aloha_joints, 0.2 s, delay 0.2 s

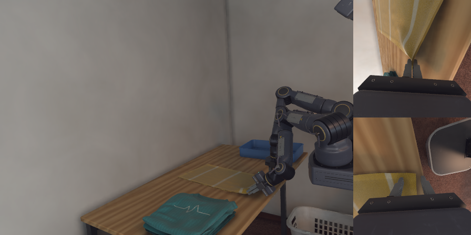R joints 5 72 24 112 84 -44 19, 382 -56 782, 7 -1 -100, -98 18 -7, 46. L joints -41 105 -46 128 9 -74 -42, 430 195 793, 79 0 -61, -61 0 -79, 3. Torso joints 594. Base. Camera -124 1455 1404, 61 -78 -15, -79 -61 -8
[-0.715, 1.824, -0.800, 2.228, 0.162, -1.300, -0.726, 0.02, 0.088, 1.252, 0.417, 1.948, 1.461, -0.763, 0.329, 0.42, 0.594, 0.000, 0.000, 0.000]

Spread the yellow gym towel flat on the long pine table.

[-0.715, 1.826, -0.799, 2.228, 0.165, -1.303, -0.726, 0.01, 0.089, 1.258, 0.413, 1.947, 1.449, -0.760, 0.336, 0.42, 0.594, 0.000, 0.000, 0.000]
